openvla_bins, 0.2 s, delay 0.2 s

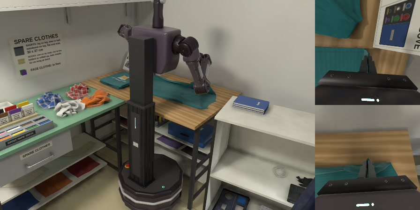R 377 -240 2148, 31 56 77, 81 27 -52, 4. L -33 -285 2438, 0 67 74, 55 -61 56, 3. Base. Camera 1661, 2 -90 -43

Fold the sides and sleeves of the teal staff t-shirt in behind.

119 137 119 132 129 125 14 125 131 126 135 131 122 0 128 128 128
